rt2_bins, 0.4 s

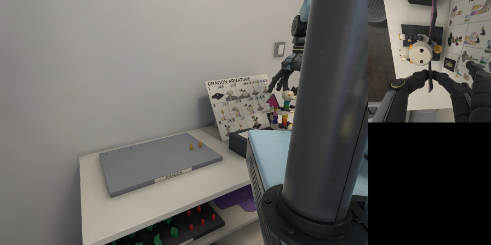R 748 -30 209, 9 2 -100, 79 61 9, 0, tips 0 -11 175, 30 95 176, 0 10 177, -30 94 176. Camera -233 291 409, 93 17 -34, 17 -98 -4

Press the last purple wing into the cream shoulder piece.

0 127 127 123 128 128 128 255 128 128 128 128 128 128 128 128 128 128 128 128
